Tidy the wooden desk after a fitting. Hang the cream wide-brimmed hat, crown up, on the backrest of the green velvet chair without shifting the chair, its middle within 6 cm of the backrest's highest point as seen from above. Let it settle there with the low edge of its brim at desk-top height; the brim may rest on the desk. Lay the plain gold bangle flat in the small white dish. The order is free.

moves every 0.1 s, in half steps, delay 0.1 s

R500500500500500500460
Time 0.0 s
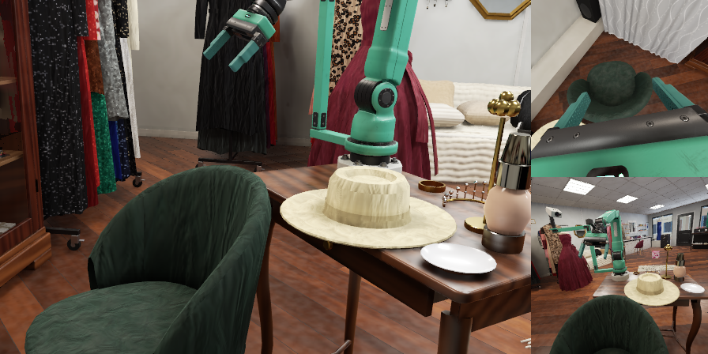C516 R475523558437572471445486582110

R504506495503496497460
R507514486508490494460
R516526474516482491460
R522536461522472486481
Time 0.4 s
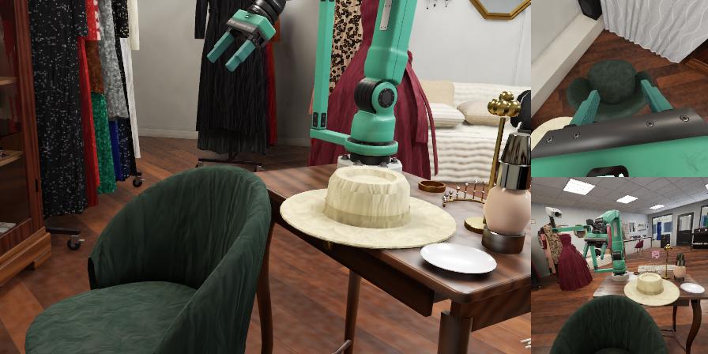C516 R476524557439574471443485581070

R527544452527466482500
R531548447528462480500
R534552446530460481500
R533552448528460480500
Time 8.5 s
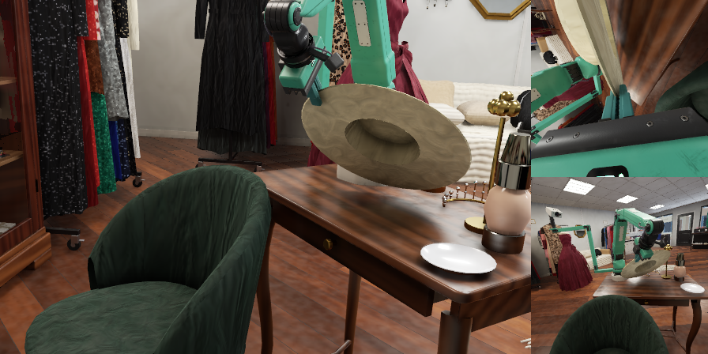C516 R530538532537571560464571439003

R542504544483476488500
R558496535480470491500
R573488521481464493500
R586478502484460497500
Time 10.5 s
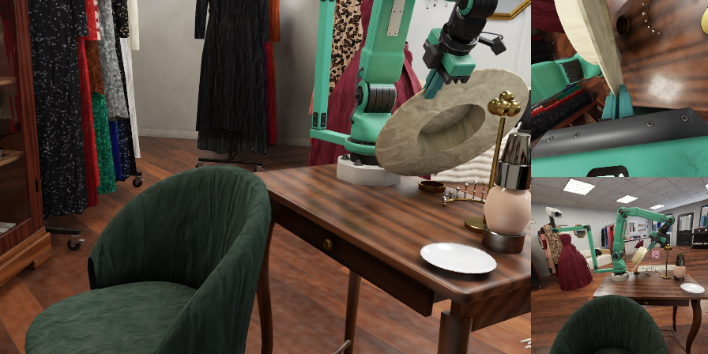C516 R587534538488579560526561425003

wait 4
R497498497
hold
hold
hold
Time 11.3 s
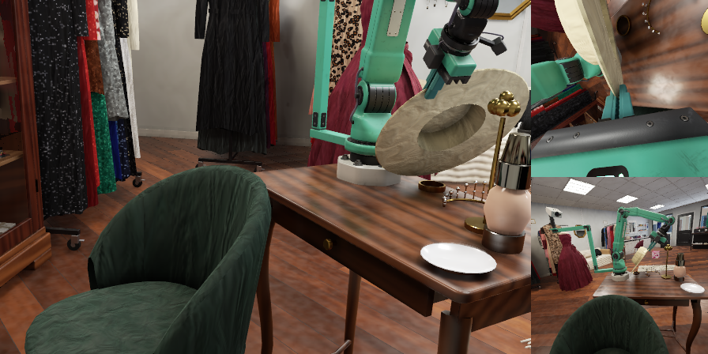C516 R587534538487579560526561425003

hold
R498508499
R498516499
R497524501
R494526500503502499500
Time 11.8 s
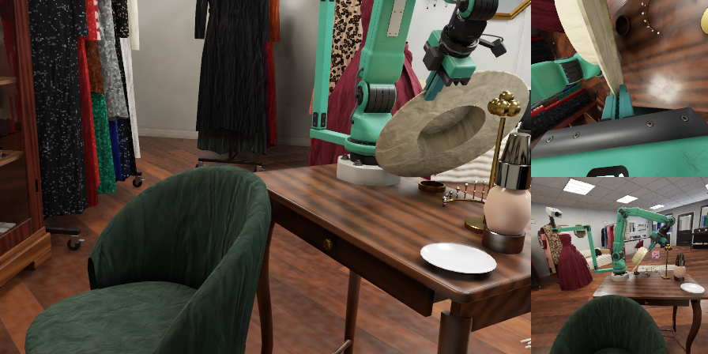C516 R587535538488579560526561425003

R485520499503506499500
R474512495503510499500
R462504493501516498500
R452500492501520498500
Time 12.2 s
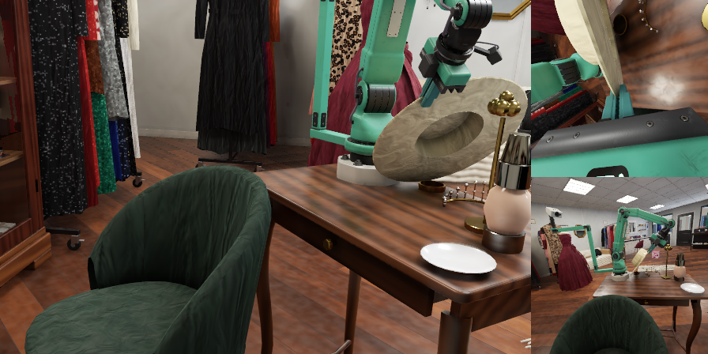C516 R585538538489579561524561425003

R445500494500524500500
R443500495500526500500
R442500497500526500500
R441500499500526500500
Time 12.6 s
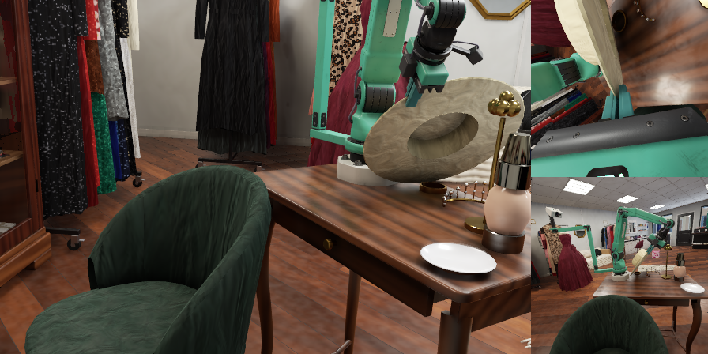C516 R576538537497579562515561423003

R442500501500524500500
R444498502500524500500
R453500503500520500500
R461500503500516500500
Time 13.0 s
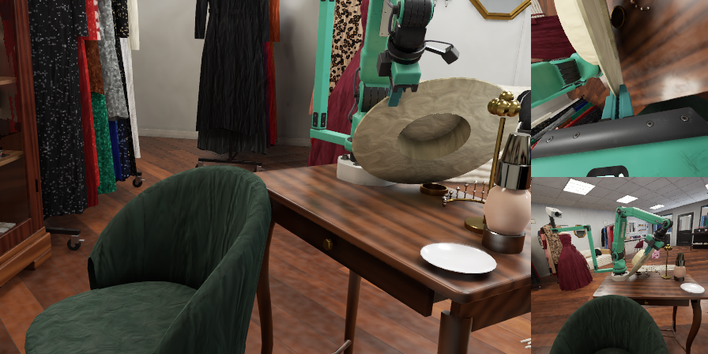C516 R567538537505579562504562421003

R475500504500512500500
R487500502500506500500
hold
hold
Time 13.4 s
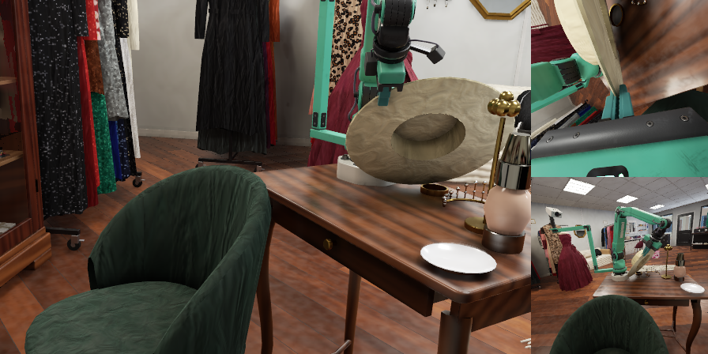C516 R563538538509578561499562421003

hold
hold
R496500501498502499500
R496498501
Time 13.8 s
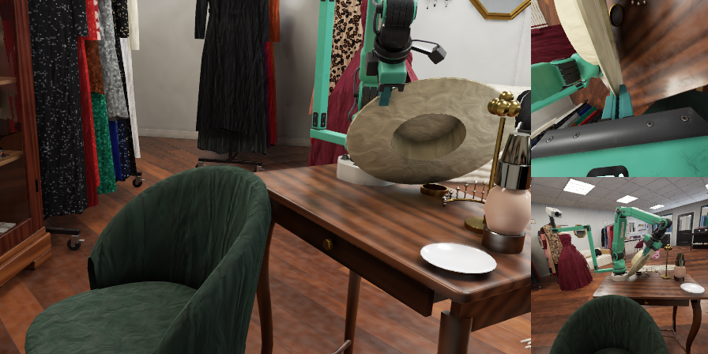C516 R564538537509578562500562421003

R502488501
R511478498499500504500
R529470497501498509500
R547468497504496512500
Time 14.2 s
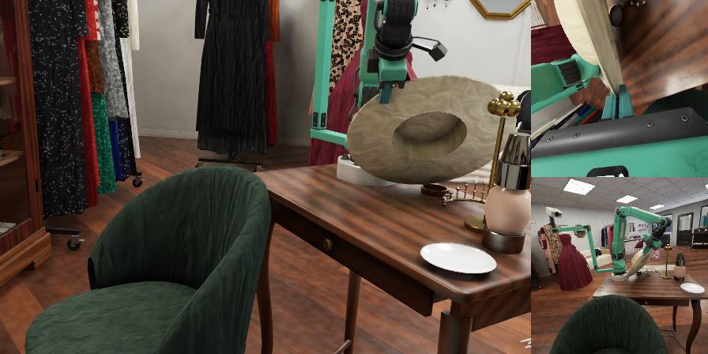C516 R565536537508579561498561421003

R573472498506494519500
R589476495509492524500
R593486494508492526500
R587496494509492524500
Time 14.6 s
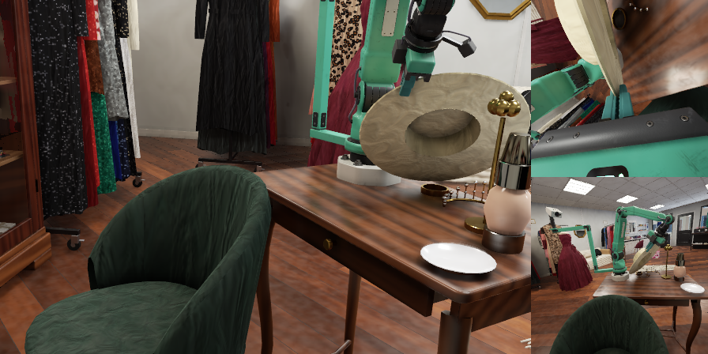C516 R576532537497578563494562422003

R567508496506494519500
R546516497506496513500
R520518498
R503512499502502501500
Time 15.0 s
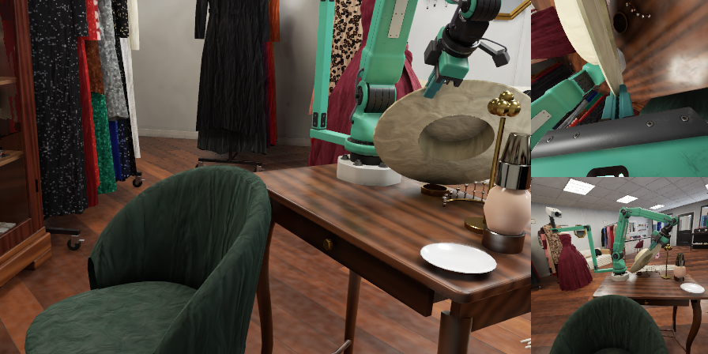C516 R587533536487575565490564424003

R491506501
R483500505497504497500
R474498508496506494500
R464496511494510494500
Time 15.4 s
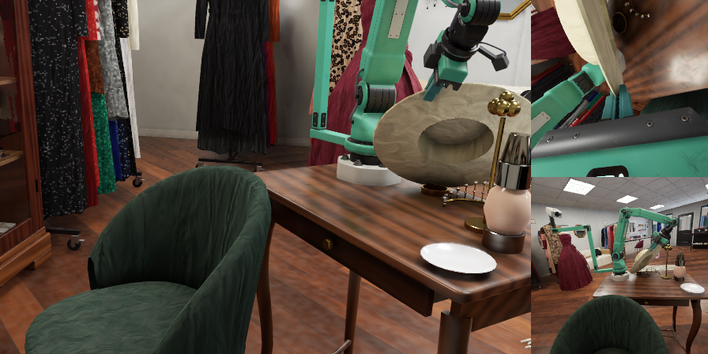C516 R586534536488575565489564424003

R452494515492512493500
R443492518488516492500
R435492522487516489500
R433490523486518491500
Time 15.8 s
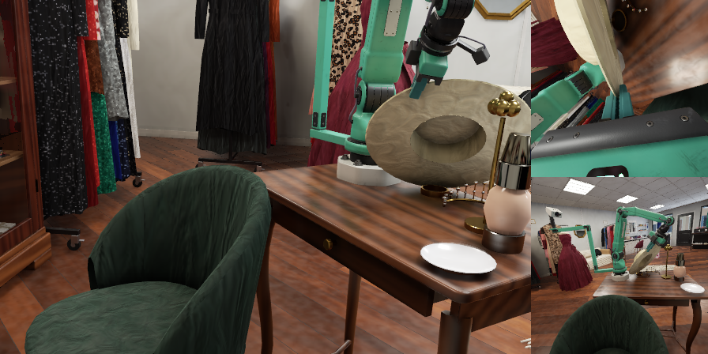C516 R578533539495579562486561422003

R433488528486518491500
R438486533484516492500
R443484542482514492500
R450484546481512493500
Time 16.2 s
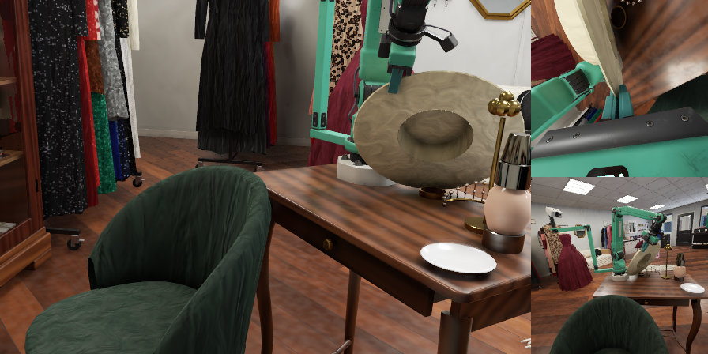C516 R568532543504584555481554418003

R459484545482512496500
R470486538486510497500
R481490525490506499500
hold
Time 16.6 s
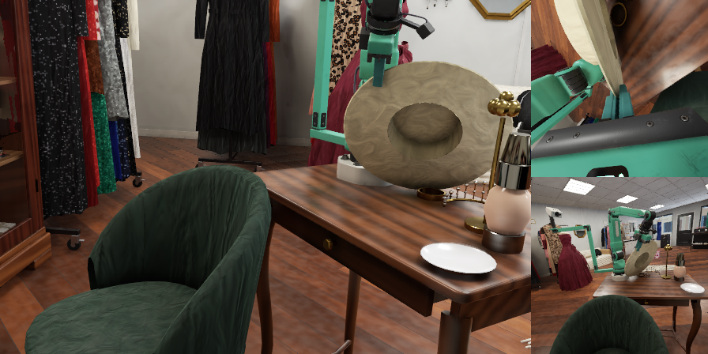C516 R562530550509588546478547415003

hold
hold
hold
R491500507499504497500
R483500513497506497500
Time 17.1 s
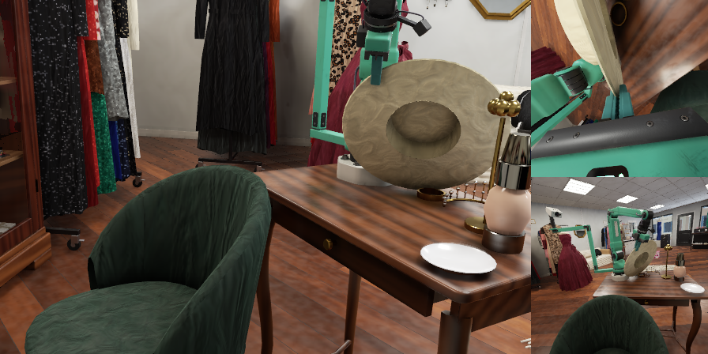C516 R562529551510589544477545414003

R472498520497510497500
R469498523494514498500
R466498524494516498500
R469498523494516500500
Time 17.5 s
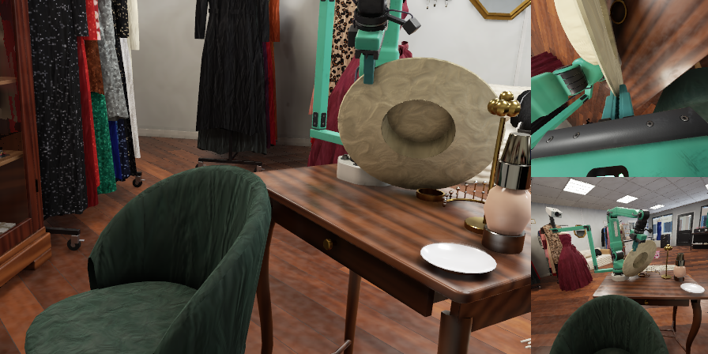C516 R558529553513590542473544414003

R469498517496516499500
R471500509501516498500
R474502502505516498500
R476504496507516498500
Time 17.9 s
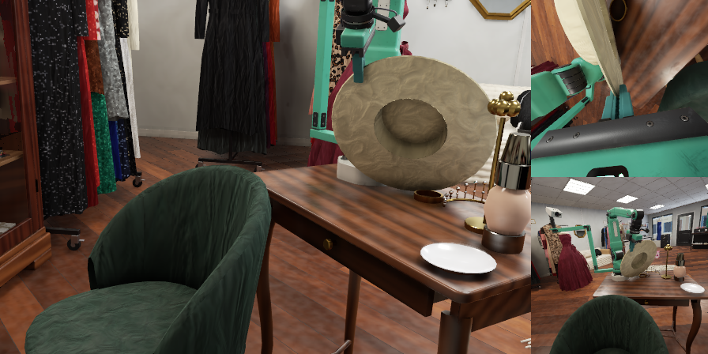C516 R553529556516591539466543416003

R477506492509514499500
R476508490509514499500
R475508487509514499500
R473506486507514498500
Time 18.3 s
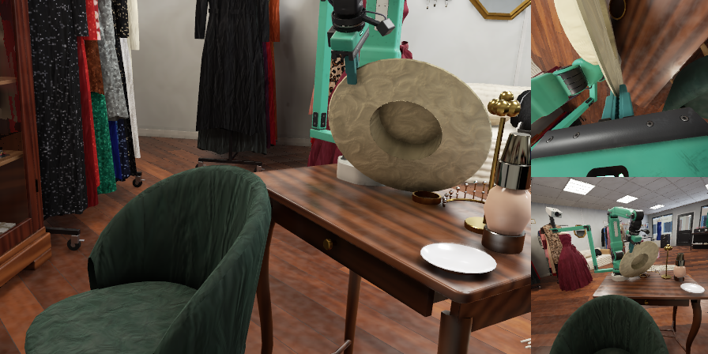C516 R550530555520589542460546421003

R470502483506514500500
R467498478504514499500
R465496473501514503500
R464494469501514504500
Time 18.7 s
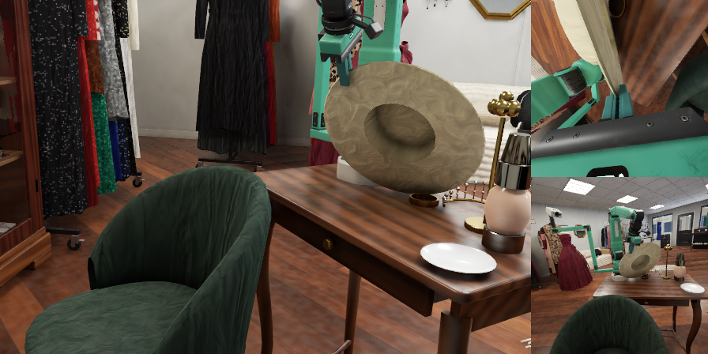C516 R545530552523587543453549426003

R468492470499512504500
R472492476499510504500
R481494483499508502500
hold
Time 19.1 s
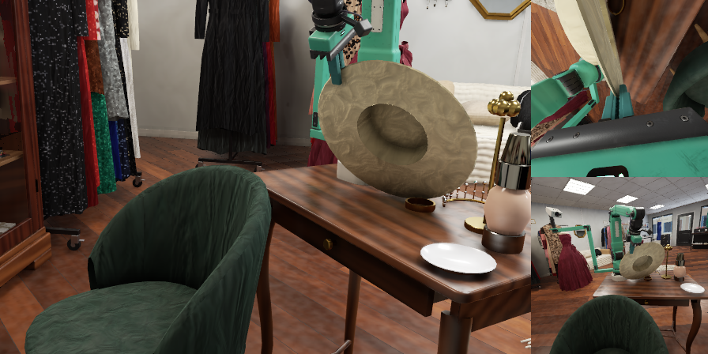C516 R541529547524588541448547429003

hold
hold
R497500501
hold
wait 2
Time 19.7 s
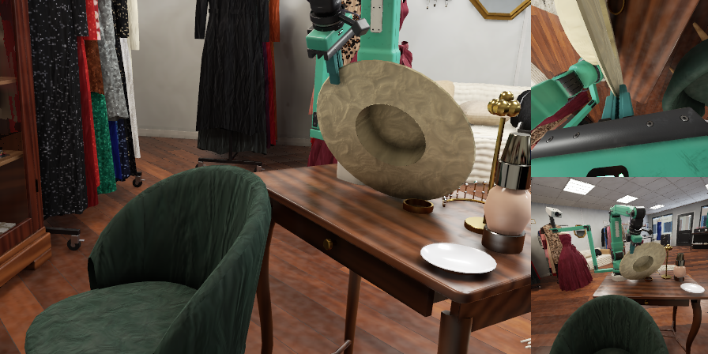C516 R540529546524588541446547430003

hold
R497500503
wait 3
R500502489507502498500
R503504473513502498500
R505510455522504497500
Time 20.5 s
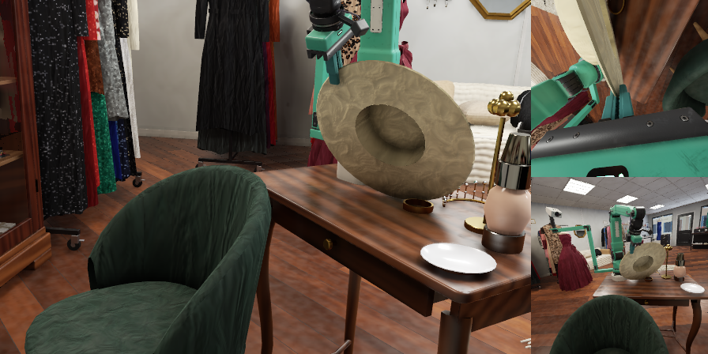C516 R540529546524588542446548431003

R502510439526506498500
R489508428523510500500
R473500421518514504500
R456490421507518509500
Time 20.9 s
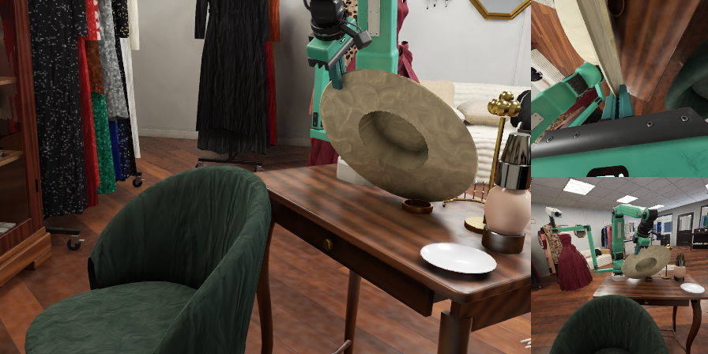C516 R540531537526581552444557439003

R447480422500522513500
R438474428495524515500
R434472433493524514500
R439476443495522513500
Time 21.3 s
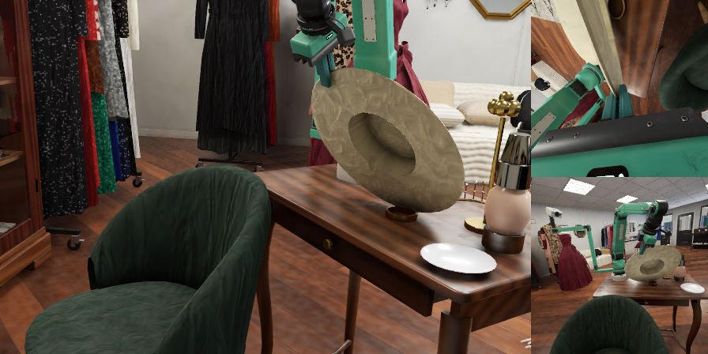C516 R532528525526583550434553447003

R451480453496520511500
R468488470
hold
hold
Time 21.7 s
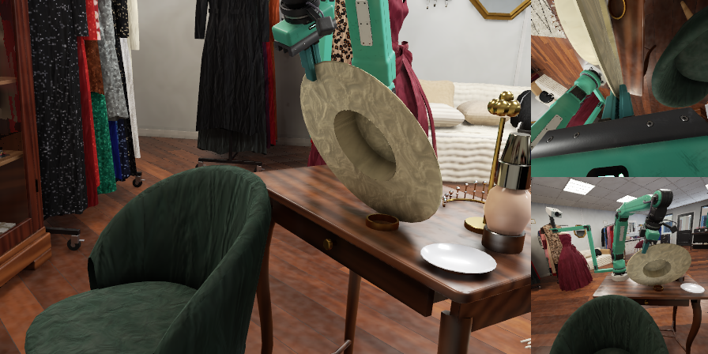C516 R525525517526585546426548453003

hold
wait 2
R491494507501500498500
R483490517502502494500
R469492534503504491500
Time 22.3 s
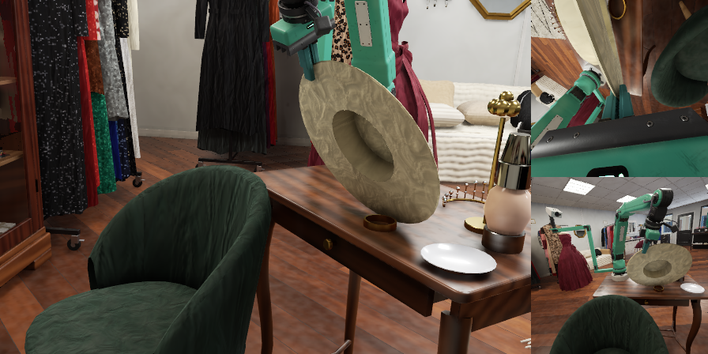C516 R524525517526585546426548453003

R453500549505506485500
R436512567507510481500
R423520581505514479500
R418526590503518478500
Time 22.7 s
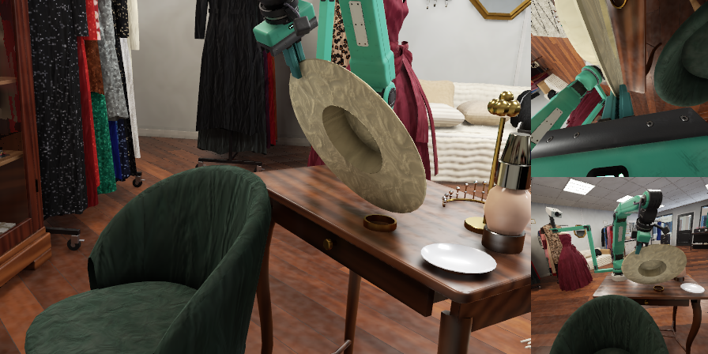C516 R517525525533582547428554457003

R414528595503520480500
R415532598501522479500
R417534598501524479500
R420534601498524480500
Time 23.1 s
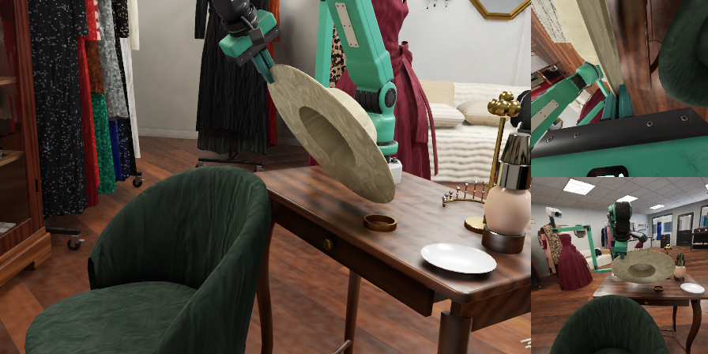C516 R504529539547577544430562466003

R424536603498524482500
R428536604496526482500
R431536607496526482500
R433536608495526483500
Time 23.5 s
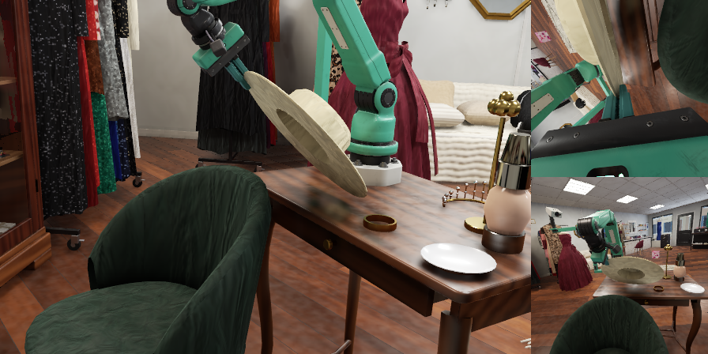C516 R492535555559572536432569474003

R437536609493526485500
R440536604492524487500
R447534596493522489500
R457532580494520492500
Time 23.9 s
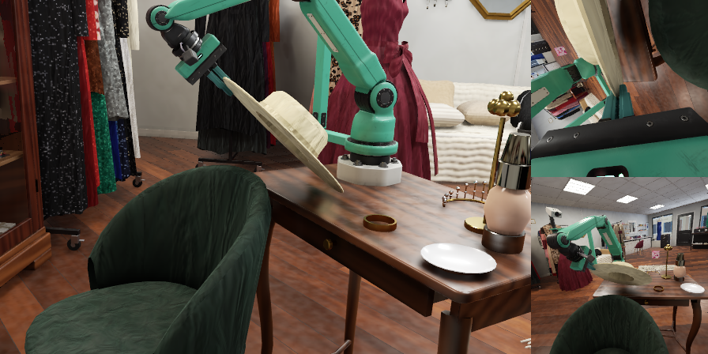C516 R482541572569568524434573481003

R466528562496516494500
R474528539
R482526521
R488520509
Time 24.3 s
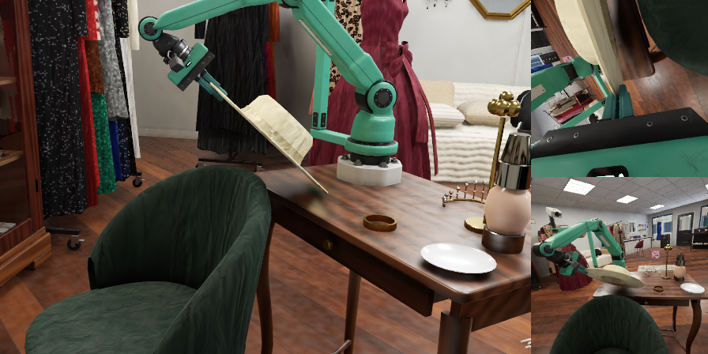C516 R477545581572567517435574485003

hold
hold
hold
hold
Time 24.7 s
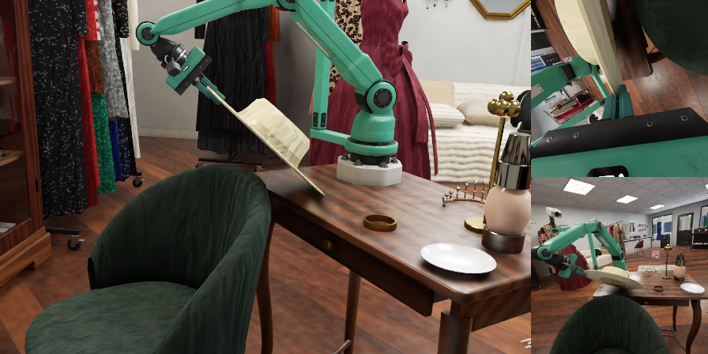C516 R476547582573566516435575485003

hold
R490512499499500502506
R477528498
R461550495
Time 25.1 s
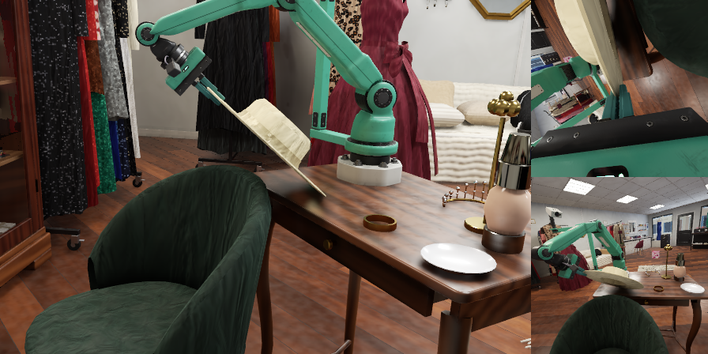C516 R475548581573566517436575485003

R451568494
R448582486501500503506
R448590480501500504506
R450592485501500504506
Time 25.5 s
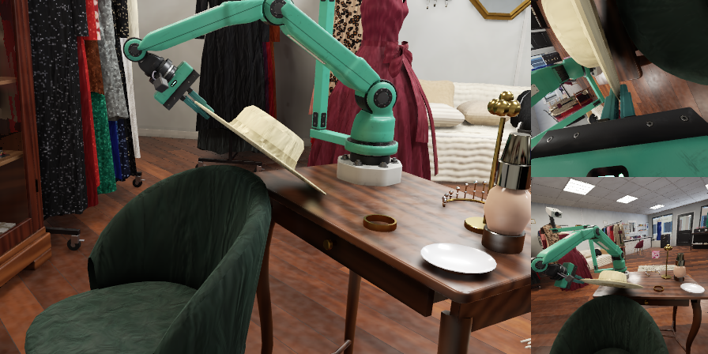C516 R468557580574565517437576485006

R455590489500500506506
R465580490500500506506
R474568491500500506506
R481558489500500506506
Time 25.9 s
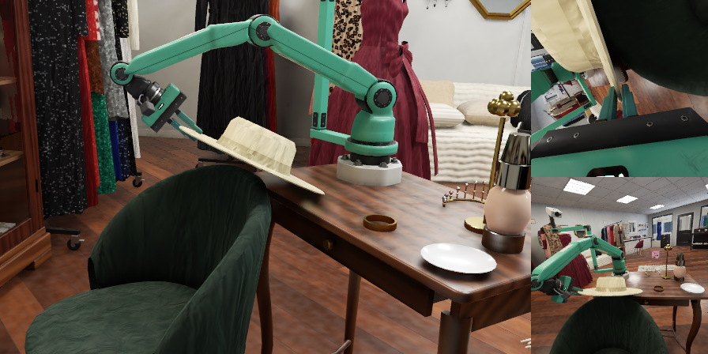C516 R462570579575565517437576485011

R484550490500498506506
R486546493498500506506
R487542500497500508506
R490530499497500508506
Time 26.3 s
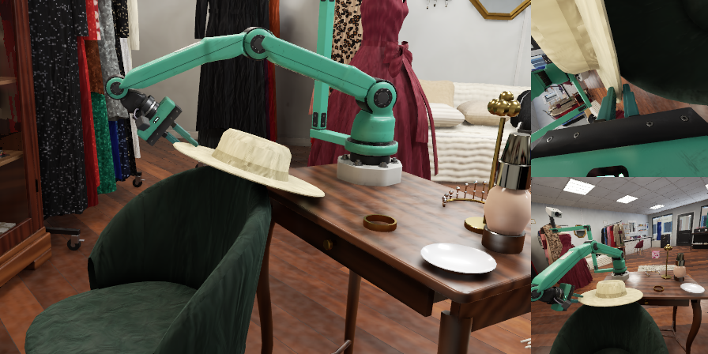C516 R459577578575564517437576486014

R496518494498498506506
hold
R499504497499500504506
hold
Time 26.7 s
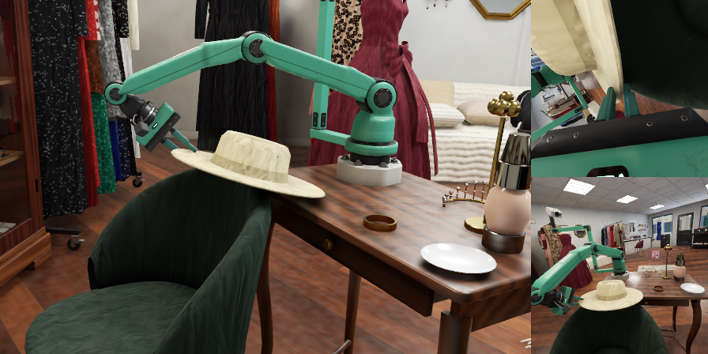C516 R459580578574565517437576485015

hold
R501502492500500506540
R501502492500498506540
R501500498501500504540
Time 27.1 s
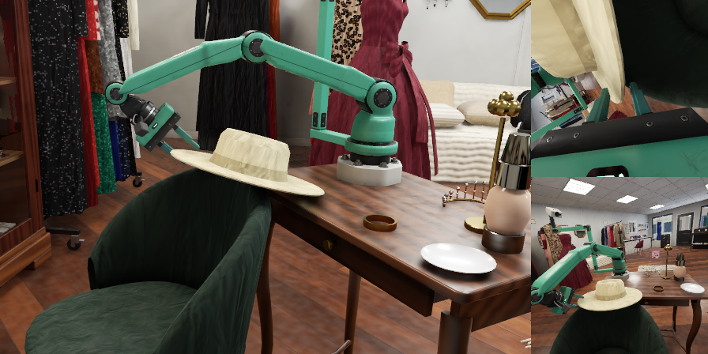C516 R459581578573566517435575485047

R500500500499500502539
R498500499500500500500
hold
R498496499
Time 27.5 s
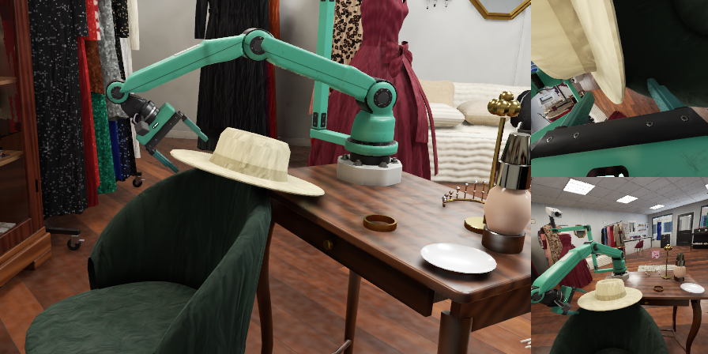C516 R458581578572567517435574485094

R490482492501500503500
R478462484502500505500
R465438460507502515500
R462422438510504525500
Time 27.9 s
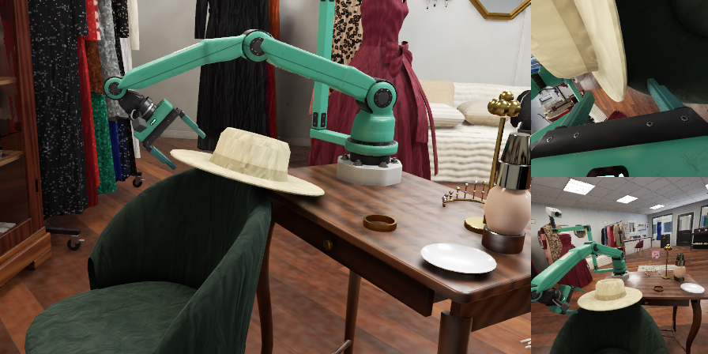C516 R457577577571568517434573486094

R477412414513506534500
R501412401513508541500
R532418395512510544500
R557428397510510546500
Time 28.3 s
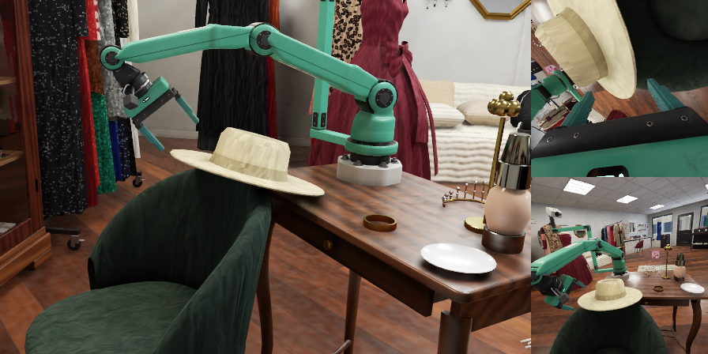C516 R453565564559578520421561492094

R580440403505510546500
R595450408501508545500
R608464415498508544500
R616474422494508540500
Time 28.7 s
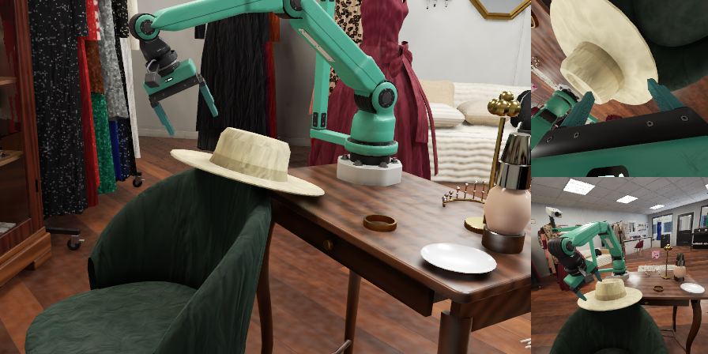C516 R465555548539590520408540498094

R624486429491506539500
R629496435487506538500
R630508442483506536500
R631518446482504534500
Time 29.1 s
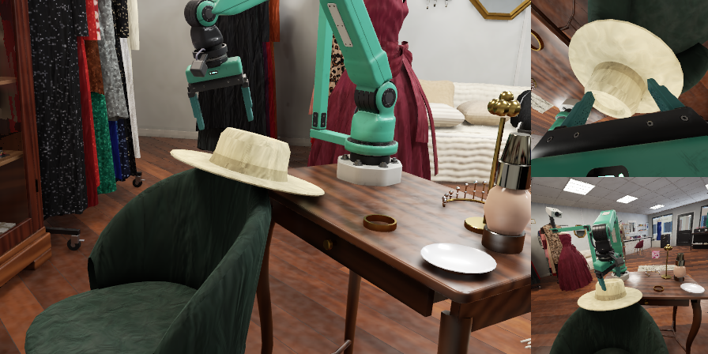C516 R485553536519597515402520500094

R632528451479504531500
R633536453475504529500
R632546455472502526500
R632552457468502525500
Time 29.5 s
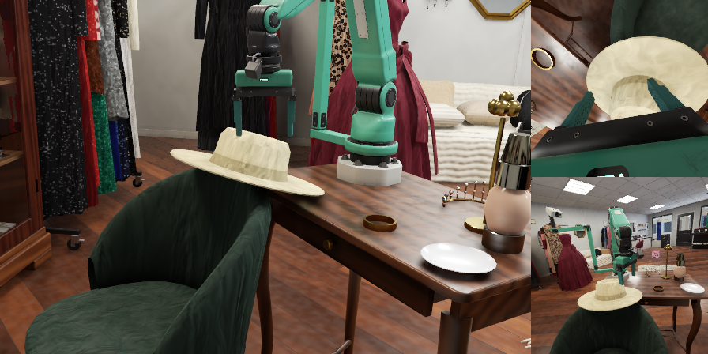C516 R505557528503600503400503501094

R631560459466500520500
R632564461464500517500
R634568462461498514500
R634570462461498510500
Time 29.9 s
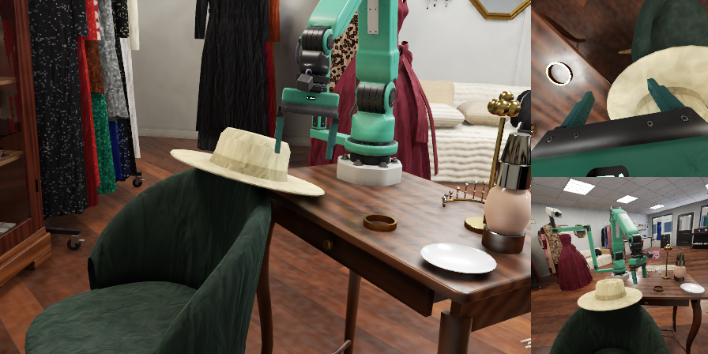C516 R525567522491599485400492502094

R637572461460496505500
R637572461460494501500
R635572460461490497500
R628570462463488496500
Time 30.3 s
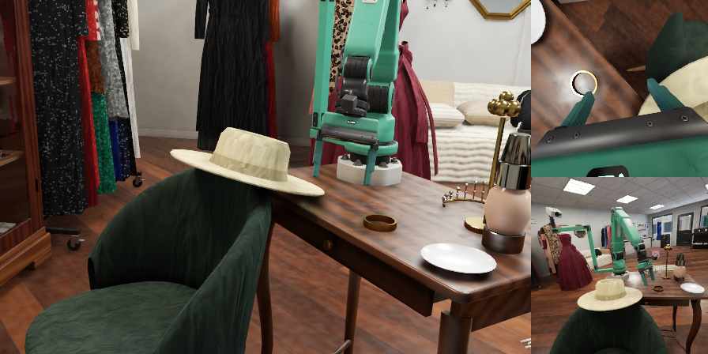C516 R544578516488593465401489502094

R607564465470490494500
R582556471479492495500
R552538480
hold
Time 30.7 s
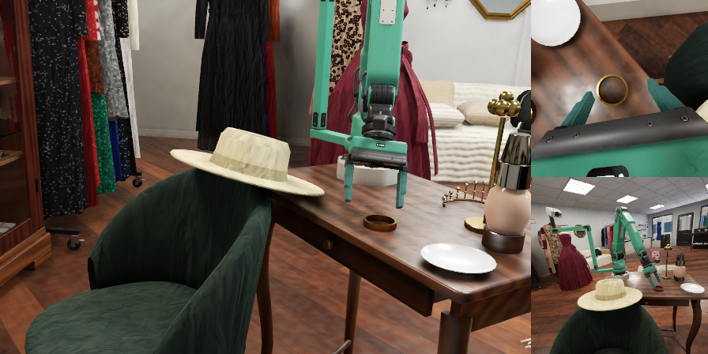C516 R560587511493586450400491499094

hold
hold
R503502499
R502502501500500500500
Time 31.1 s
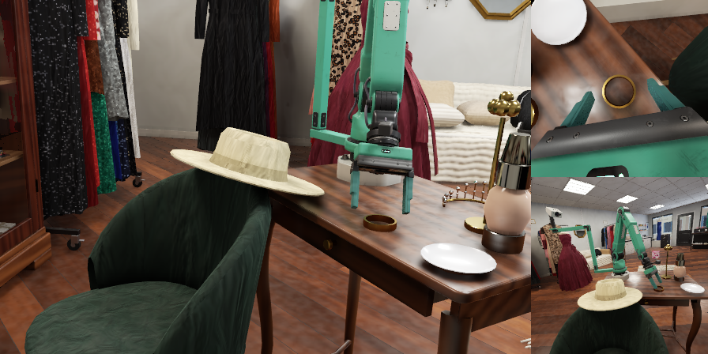C516 R562589510494586449400492498094

hold
hold
R501512498
R499524496
R500532494
